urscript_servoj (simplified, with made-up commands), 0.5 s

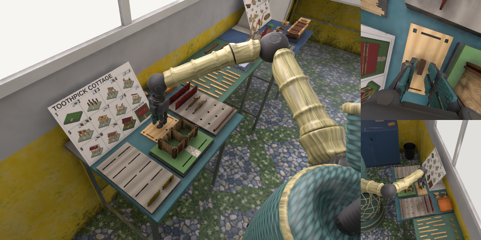R joints 114 36 57 97 -73 -70 -45, 787 -161 49, 0 0 -100, -99 -13 0, 29. Torso joints 511. Camera 193 370 890, 45 -52 -72, -74 -68 3
servoj([1.9818, 0.6215, 0.9878, 1.6920, -1.2662, -1.2159, -0.7852])
rq_move(189)
set_torso([0.511])

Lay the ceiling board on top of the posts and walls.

servoj([1.9664, 0.6155, 0.9729, 1.6923, -1.2784, -1.1905, -0.7798])
